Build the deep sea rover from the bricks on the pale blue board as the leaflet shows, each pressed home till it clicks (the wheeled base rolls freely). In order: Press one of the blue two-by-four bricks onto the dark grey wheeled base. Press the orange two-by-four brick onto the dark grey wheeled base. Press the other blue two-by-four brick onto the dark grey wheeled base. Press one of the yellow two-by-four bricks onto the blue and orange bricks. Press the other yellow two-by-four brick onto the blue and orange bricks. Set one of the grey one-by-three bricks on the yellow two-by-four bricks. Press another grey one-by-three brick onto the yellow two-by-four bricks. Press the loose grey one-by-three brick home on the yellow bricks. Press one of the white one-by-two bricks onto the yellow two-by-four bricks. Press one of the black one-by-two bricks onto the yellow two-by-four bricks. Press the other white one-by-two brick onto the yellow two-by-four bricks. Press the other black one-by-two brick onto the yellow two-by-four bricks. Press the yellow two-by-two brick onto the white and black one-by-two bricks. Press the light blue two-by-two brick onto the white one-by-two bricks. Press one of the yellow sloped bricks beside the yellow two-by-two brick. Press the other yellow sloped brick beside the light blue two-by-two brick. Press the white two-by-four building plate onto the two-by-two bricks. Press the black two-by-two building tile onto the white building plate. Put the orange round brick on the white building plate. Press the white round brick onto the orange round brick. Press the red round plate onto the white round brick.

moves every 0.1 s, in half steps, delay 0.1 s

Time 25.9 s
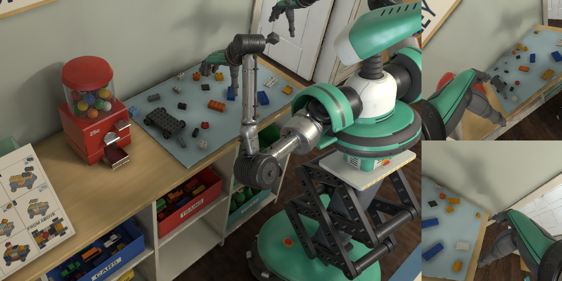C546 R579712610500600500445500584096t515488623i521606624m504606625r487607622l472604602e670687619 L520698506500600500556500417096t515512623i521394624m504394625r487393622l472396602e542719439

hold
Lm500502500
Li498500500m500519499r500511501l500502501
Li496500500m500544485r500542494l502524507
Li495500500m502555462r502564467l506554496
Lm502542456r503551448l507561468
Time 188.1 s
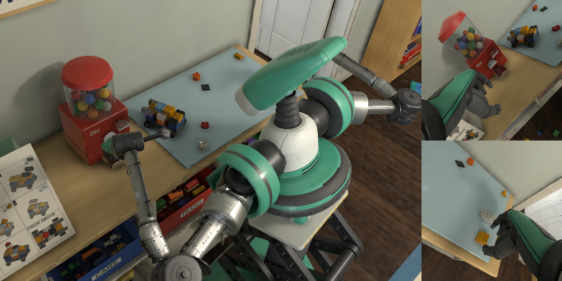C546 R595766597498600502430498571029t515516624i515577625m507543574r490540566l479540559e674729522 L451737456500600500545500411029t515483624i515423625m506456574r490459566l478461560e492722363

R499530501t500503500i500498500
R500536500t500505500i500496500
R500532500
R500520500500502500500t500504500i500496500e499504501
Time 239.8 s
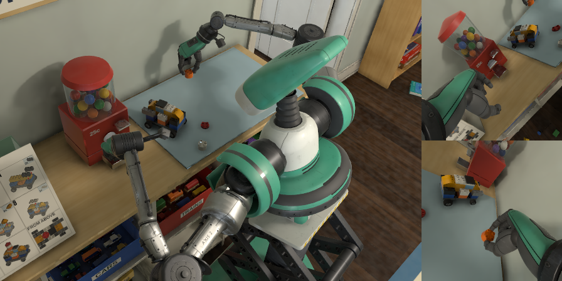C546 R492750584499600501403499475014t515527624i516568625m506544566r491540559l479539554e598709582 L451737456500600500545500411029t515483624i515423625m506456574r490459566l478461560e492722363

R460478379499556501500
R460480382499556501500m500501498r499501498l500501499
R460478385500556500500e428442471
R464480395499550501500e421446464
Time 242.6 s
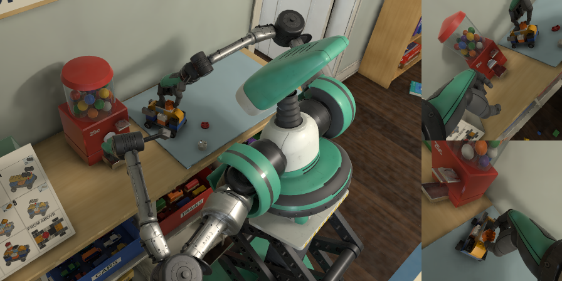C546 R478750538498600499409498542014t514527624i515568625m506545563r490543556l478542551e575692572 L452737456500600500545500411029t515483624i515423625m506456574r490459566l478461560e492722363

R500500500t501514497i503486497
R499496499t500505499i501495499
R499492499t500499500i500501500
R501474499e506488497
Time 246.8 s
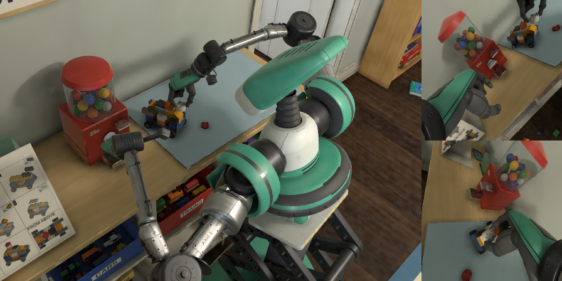C546 R485742533499600499400499491014t515526624i515567625m507544567r490540559l479540554e585695577 L451737456500600500545500411029t515483624i515423625m506456574r490459566l478461560e492722363

R472510526m500500497l500501498e485506498
R490514509m500501498r499501499l500501498
R497508503
hold
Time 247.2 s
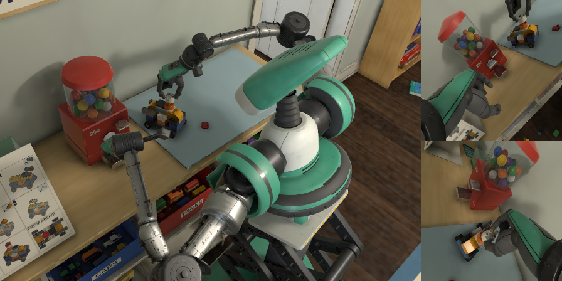C546 R478742539498600499400498495015t515526624i515567625m507544563r490541557l478542551e580696575 L451737456500600500545500411029t515483624i515423625m506456574r490459566l478461560e492722363

Rr500502499
hold
R500502497
R499504493500498500500
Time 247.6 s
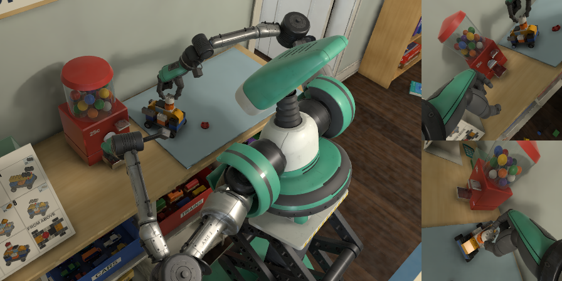C546 R478742539498600499400498495015t515526624i515567625m507545563r490543556l478542551e580696575 L451737456500600500545500411029t515483624i515423625m506456574r490459566l478461560e492722363

R499506493
R499504499
R499504501
R500504503
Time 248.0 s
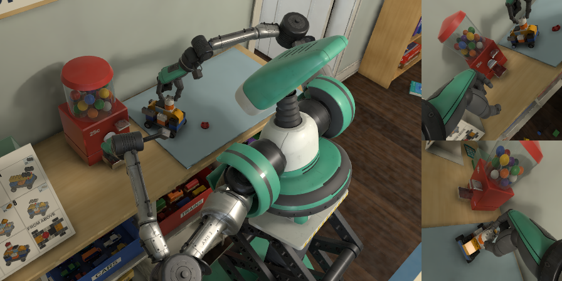C546 R477743538498600499400498494015t515526624i515567625m507545563r490543556l478542551e580696575 L451737456500600500545500411029t515483624i515423625m506456574r490459566l478461560e492722363

R500506500
R500508500
R500514500
R500518500
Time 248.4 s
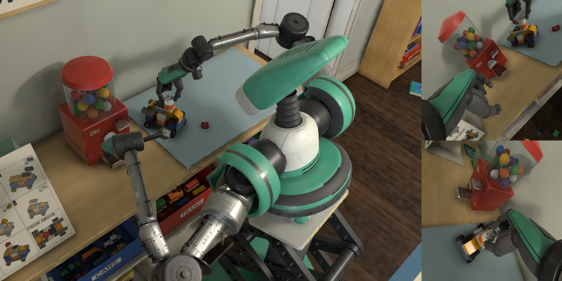C546 R477744538497600499400497494015t515527624i515567625m507545563r490543556l478542551e580697576 L451737456500600500545500411029t515483624i515423625m506456574r490459566l478461560e492722363

R503522500
R501522499
R501520499
R501520499
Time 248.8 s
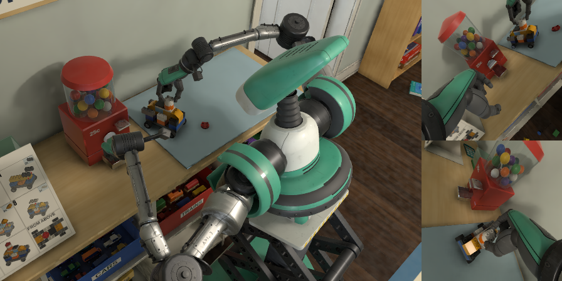C546 R477745538497600499400497494015t515526624i515567625m507545563r490543556l478542551e580697576 L452737456500600500545500411029t515483624i515423625m506456574r490459566l478461560e492722363

hold
hold
R500508500
R500500500t501515496i502486496
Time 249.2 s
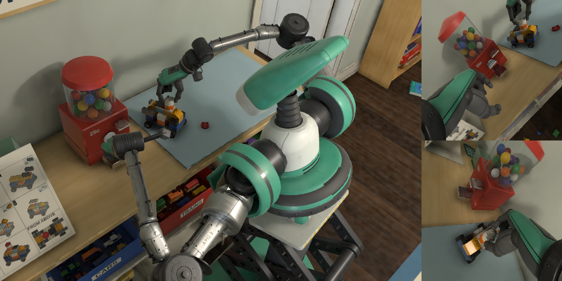C546 R477745538497600499400497494015t515526624i515567625m507545563r490543556l478542551e580697576 L452737456500600500545500411029t515483624i515423625m506456574r490459566l478461560e492722363

R500498500t500505499i501495499
R500496500t500499500i500501500
R501496499t500499500i500501500
R501490499t500499500i500502500
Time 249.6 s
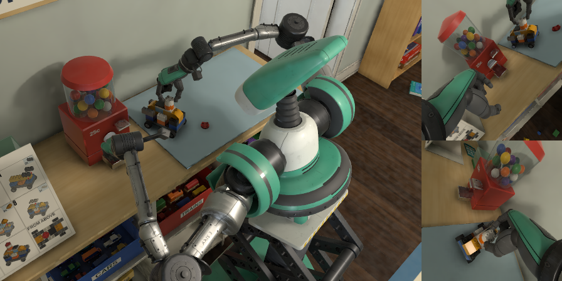C546 R477744538498600499400498494017t515524624i515568625m507545563r490543556l478542551e580697576 L451737456500600500545500411029t515483624i515423625m506456574r490459566l478461560e492722363

R501474499t500498500i500502500
R500456500e503482494
R500448500t500494500i500505500m500499504r500499502l500499501e503474492
R500454500i500505500m500500506r500500504l501498505e502480493
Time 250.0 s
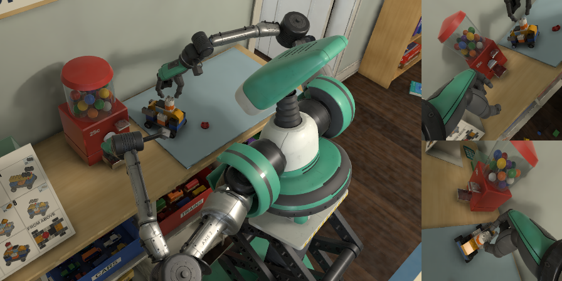C546 R477738538498600499400498494020t515523624i515571625m507545563r490543556l478542551e580696575 L451737456500600500545500411029t515483624i515423625m506456574r490459566l478461560e492722363

R500472500m500500506r500499504l500498504
R500492500i500502500m500500506r500497504l501498504
Rm500499505r500497504l500499505
Rr500499505
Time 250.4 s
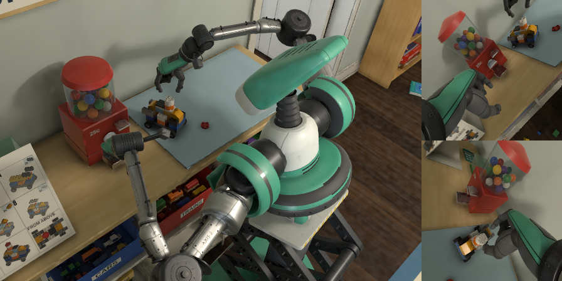C546 R477734538498600499400498494027t515518624i515576625m507544571r490541561l478539556e580693574 L451737456500600500545500411029t515483624i515423625m506456574r490459566l478461560e492722363

Ri500501500r500500501l500500501
Rt500496501i500505501
Rt500487502i500514502r500500499
Rt500478501i500520501r500500501l501500500
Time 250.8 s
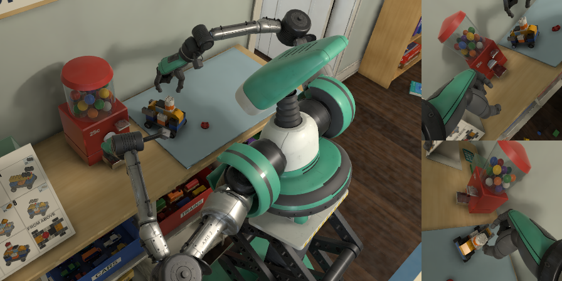C546 R477734538498600499400498494031t514516625i515579626m507543574r490540563l478539558e580693574 L451737456500600500545500411029t515483624i515423625m506456574r490459566l478461560e492722363

Rt501476498i501522498m500500501r500500502l501500501
Rt501483497i501516497r500500502l501500502
Rr500500502
Rt500496499l500500501
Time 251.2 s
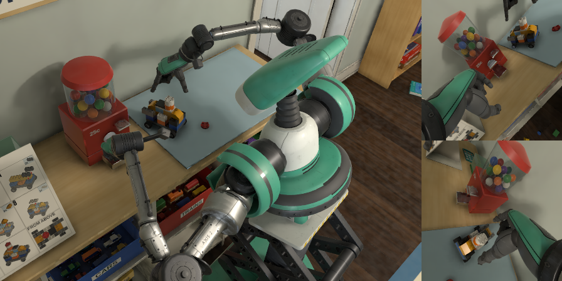C546 R477734538498600499400498494068t515490624i515604624m507543574r490540565l479539559e580693574 L451737456500600500545500411029t515483624i515423625m506456574r490459566l478461560e492722363

hold
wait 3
R511490501t500503501i500492502
R527482503500502500500t500508502i500487502
R551484505t500512501i500484497
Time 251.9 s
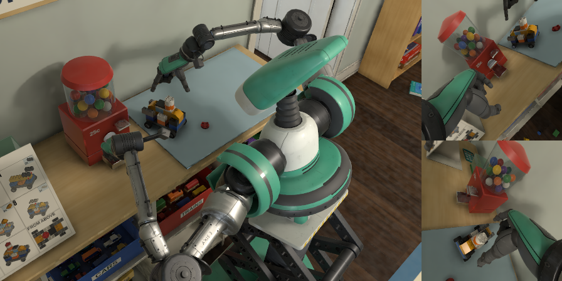C546 R479733538498600499400498494068t515489623i515601625m507543574r490540566l479539560e581693574 L451737456500600500545500411029t515483624i515423625m506456574r490459566l478461560e492722363

R572494508500504500500t500512501i500488494
R589506511500504500500t500509498i500489487
R591520511500504500500t500509493i501489486
R584540510499504499500t500510486i500494491e583522511
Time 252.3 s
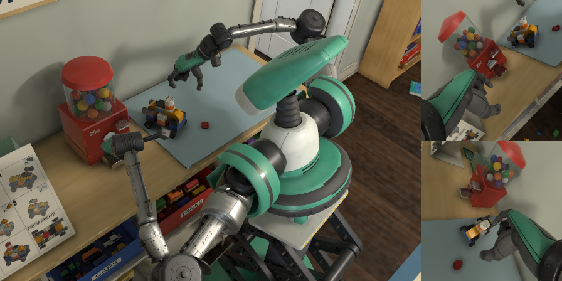C546 R494732540497600499400497497044t515504624i516582616m507543574r490540566l479539560e593694578 L451737456500600500545500411029t515483624i515423625m506456574r490459566l478461560e492722363

R572558508t500511484i500497495
R554572505500502497500t500508490i499501499
R538582503t500502502i501496498m500500499r500500499l500500499
R525586501t500498501i500499499m499500500r500501500l500501500
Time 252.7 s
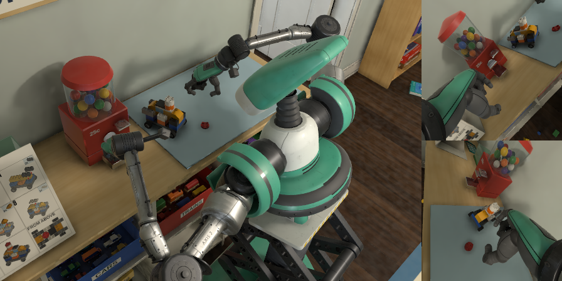C546 R508747542498600500400498499029t516516610i516577608m507543574r490540566l479539560e609702580 L451737456500600500545500411029t515483624i515423625m506456574r490459566l478461560e492722363

R517584501500500500500t500500498
R508580500t500507495i500497499m500500498r500500499l500500499e504524504
R504574499t500503496i500499500m501500500r500499500l501500500e498520504
R503558500t500501500i501497499e497514503
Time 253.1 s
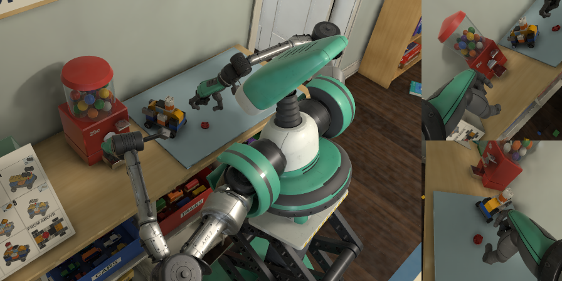C546 R510764542498600500400498499025t516519607i516574607m506543573r490540565l479539559e611707581 L451737456500600500545500411029t515483624i515423625m506456574r490459566l478461560e492722363

R503542500t501499499i500502500m500500501r500500501l500500501e496512501
R500522500e500508503
Rt500500499
hold
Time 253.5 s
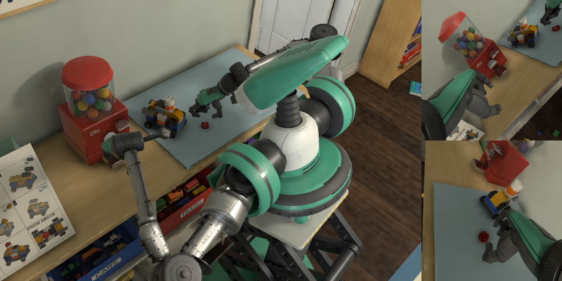C546 R510770542498600499400498499026t517518607i517576607m506543574r490540566l478539560e610709581 L451737456500600500545500411029t515483624i515423625m506456574r490459566l478461560e492721363

R500496500
hold
hold
R499516499
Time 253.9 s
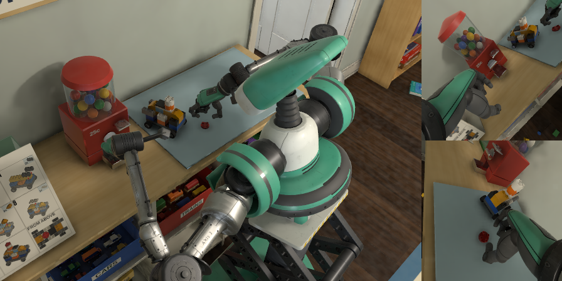C546 R510769542498600500400498499027t516518607i516576607m506543574r490540566l478539560e610709582 L451737456500600500545500411029t515483624i515423625m506456574r490459566l478461560e492722363

R497532500
R499542499
R499540499t501501500i500498501
R500536497499502501500t500503500i500498500l501500499
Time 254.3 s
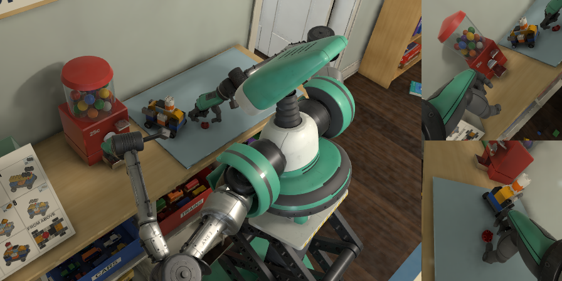C546 R510776542498600500400498499027t516518607i516576607m506543574r490540566l478539560e609711582 L451737456500600500545500411029t515483624i515423625m506456574r490459566l478461560e492722363

R500530500t501502500
R501518501t500504500i500495500
R501508501
hold
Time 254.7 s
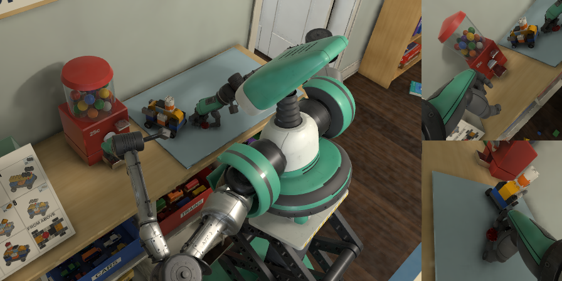C546 R510780542498600499400498500022t516521606i517572607m506543574r490540566l479539559e608714582 L451737456500600500545500411029t515483624i515423625m506456574r490459566l478461560e492722363

Ri501496501l500500501
Ri501496501
Rt500497501i500496501
Ri500496501
Ri500496501
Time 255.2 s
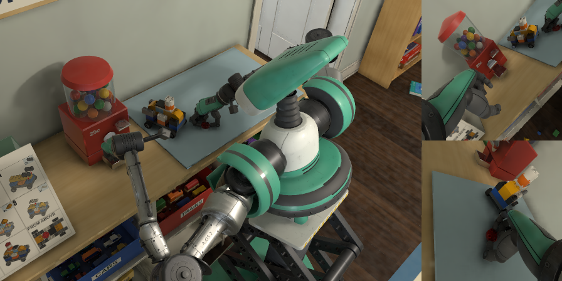C546 R509780542498600499400498500019t516522606i518567607m506543574r490540566l479539560e608714582 L451737456500600500545500411029t515483624i515423625m506456574r490459566l478461560e492722363

Ri500496501
Rt500501500i500499500
Rt500505499i500497498m500500498r500500498l500500498
Rt501508498i501494497m500500497r500500497
Rt501508498i501493497m500500497l501500497
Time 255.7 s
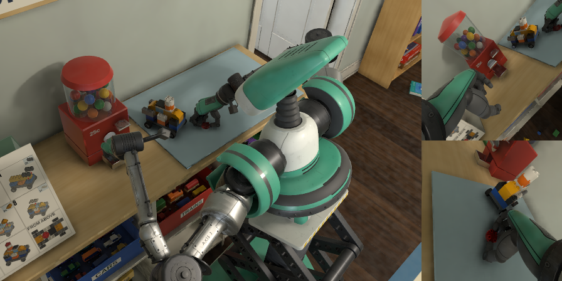C546 R509780542498600499400498500018t516521606i518565607m506543574r490540566l479539560e608714582 L451737456500600500545500411029t515483624i515423625m506456574r490459566l478461560e492722363

R500504500t501508499i502490497m500500497r500500497l501500497
R500488500m500500497r500500497
R500466500m500500497r500500497l500500498e506480497
R497430500t500507497m500500497r500500497l500500498
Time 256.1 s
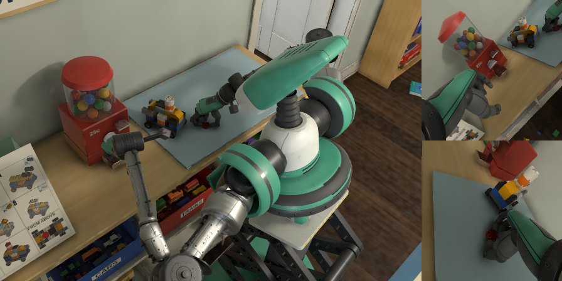C546 R510780542498600499400498500016t517524607i518566608m506543570r490540562l479539556e608714582 L451737456500600500545500411029t515483624i515423625m506456574r490459566l478461560e492722363

R496402498
R490384498501504499500m500500497r500501497l500501498
R482376501501508499500e488448492 Le500502500
R463376498500516500500e467440490
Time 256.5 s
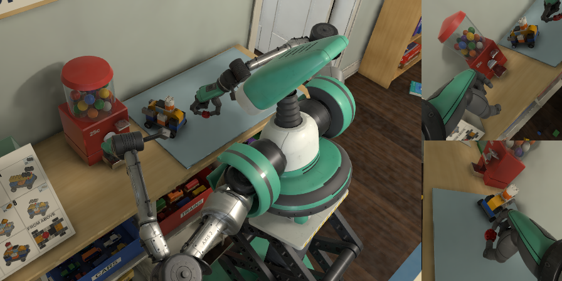C546 R509762542498600499400498501016t517524608i518565608m506543566r491540559l479540554e610707581 L451737456500600500545500411029t515483624i515423625m506456574r490459566l478461560e492722363

R443386497500524500500m500501498r499501498l500501498e443438487
R415418493499536499500e406436480
R393452492500546500500
R387486492500548500500m500501499r500502499l500501499
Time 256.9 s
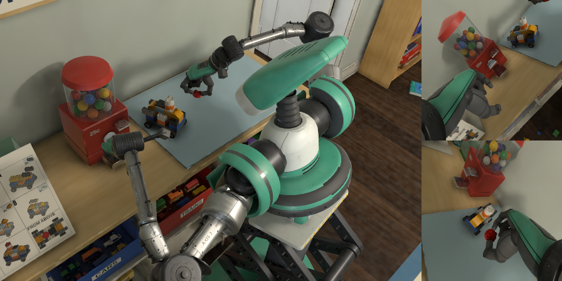C546 R495738541498600499402499521016t517524608i518565608m506544563r490541556l478541551e592691576 L451737456500600500545500411029t515483624i515423625m506456574r490459566l478461560e492722363

R401510492501542501500
R437528496501528501500
R472536499
R496528501
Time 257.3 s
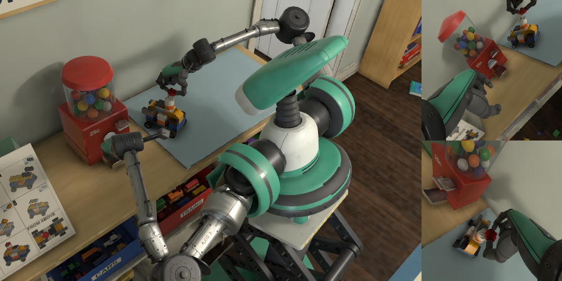C546 R479739539499600499410499544016t517524608i518565608m506545563r490543556l478542551e577689571 L451737456500600500545500411029t515483624i515423625m506456574r490459566l478461560e492722363

hold
hold
hold
R497502500497498497500
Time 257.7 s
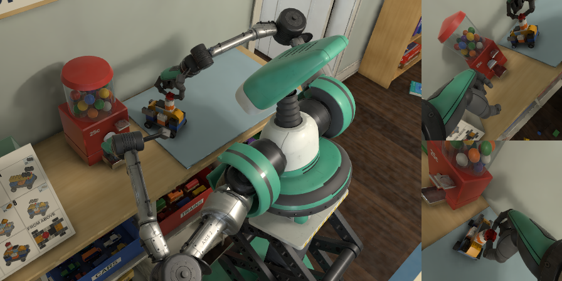C546 R478743539498600499411499545016t517524608i518565608m506545563r490543556l478542551e575690571 L451737456500600500545500411029t515483624i515423625m506456574r490459566l478461560e492722363

R497504500495496491500
R496504498493494490500
R496504498495494491500
R499504501497496494500e493498495
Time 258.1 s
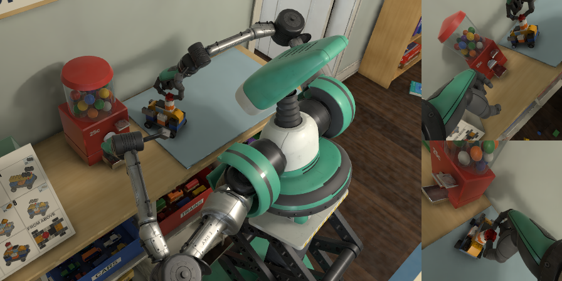C546 R478744539503600496410504542016t517524608i518565608m506545563r490543556l478542551e574691571 L451737456500600500545500411029t515483624i515423625m506456574r490459566l478461560e492722363

R500504503
R500504503
R500504503
R500506503
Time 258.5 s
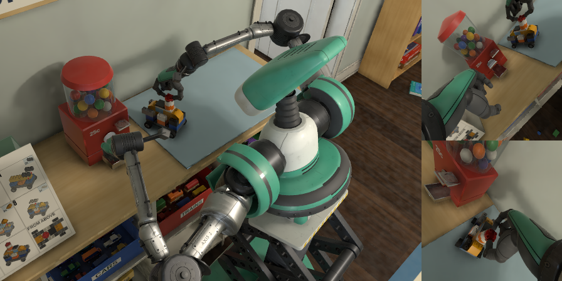C546 R477744539505600495409507541016t517524608i518565608m506545563r490543556l478542551e573691571 L451737456500600500545500411029t515483624i515423625m506456574r490459566l478461560e492723363

R501508501
R501512501
R503514500
R500514500
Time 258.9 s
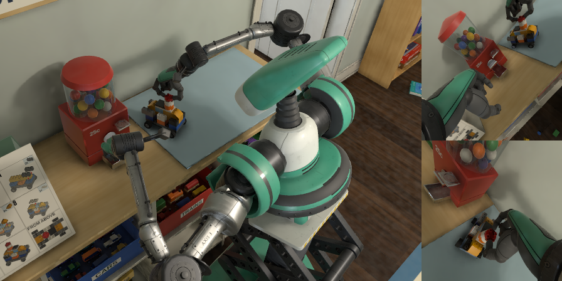C546 R477745539505600495409506541016t517524608i518565608m506545563r490543556l478542551e573691571 L451737456500600500545500411029t515483624i515423625m506456574r490459566l478461560e492722363

R500510500
hold
hold
hold
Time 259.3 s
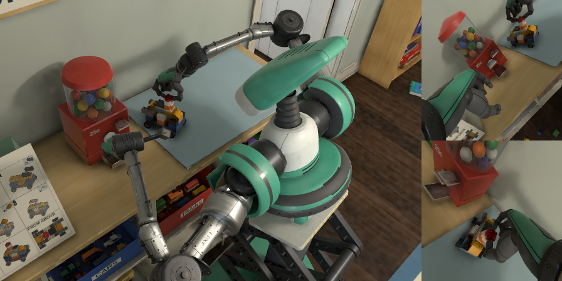C546 R477746539505600495409506541016t517524607i518566608m506545563r490543556l478542551e573692571 L451737456500600500545500411029t515483624i515423625m506456574r490459566l478461560e492722363

R500504500t499512494i502484492m500500501r500500501l500500501
R500500500t500512495i502485493
R500496500t500504498i501495498m500499500r499500500l501500500
R501492501t501499500i501500500m500500499r500500499l500500499
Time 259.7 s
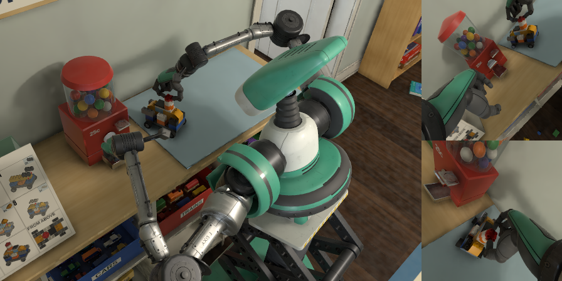C546 R477746539505600495409507541016t517525607i517566608m506545563r490543556l478542551e573692571 L451737456500600500545500411029t515483624i515423625m506456574r490459566l478461560e492723363

R501488501t500498500i500502500
R500482500t500497500i500503500
R501480499t500497500i500503500
R501482499t500502499i500496500m500498512r500497511l501497509
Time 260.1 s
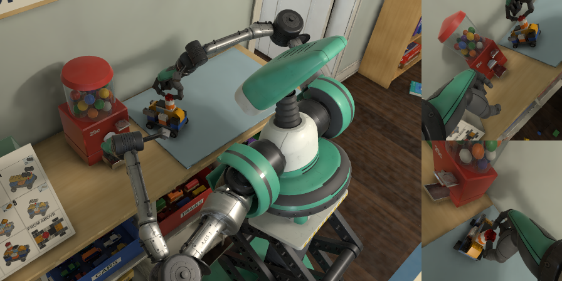C546 R477744539505600495409507541019t517522608i518568608m506545562r490543555l478542550e573691571 L451737456500600500545500411029t515483624i515423625m506456574r490459566l478461560e492723363

R504492499504500507500t500502499
R506500497508500515500t500501499i500494499
R506504497506500513500i501494499
Ri501495500
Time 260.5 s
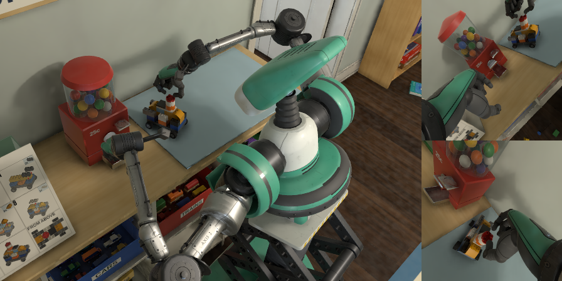C546 R478742539500600498409501541015t517523607i518564608m506543574r490540566l478539559e575690571 L451737456500600500545500411029t515483624i515423625m506456574r490459566l478461560e492723363

Ri501495500
Rt500502499i500499499
Rt501510498i501493496m500500498r500501498l501500499
Rt500505500i500498500m500501500r500501500l501500500
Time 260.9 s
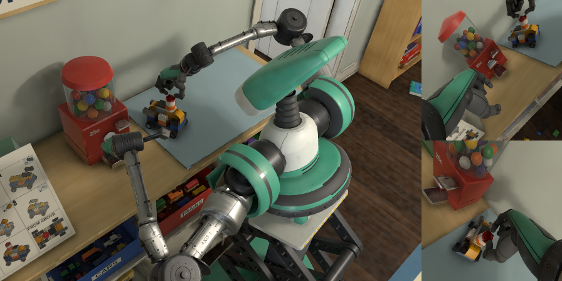C546 R478742539498600499409498541013t517523606i519558608m506543574r490540566l478539559e576691572 L451737456500600500545500411029t515483624i515423625m506456574r490459566l478461560e492723363

Rt500504501
Rt500503501m500500501r500500501l500500501
Rt500504500
Rt500505500
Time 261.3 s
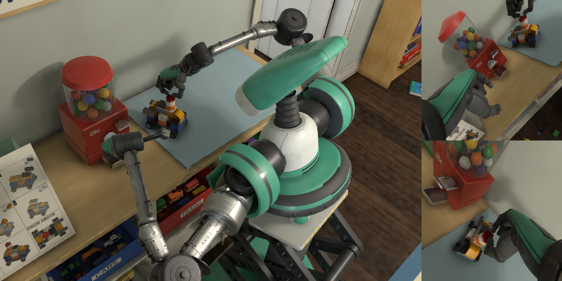C546 R478742539498600499409499541005t517530607i519556607m506544574r490541566l479539559e576691572 L451737456500600500545500411029t515483624i515423625m506456574r490459566l478461560e492723363

Rt500505500
Rt500505500
R504504499t501505497i501495497m500500499r500500499l500500499
R509508498t501510494i502489494m500500497r500500497l500500497e507496502
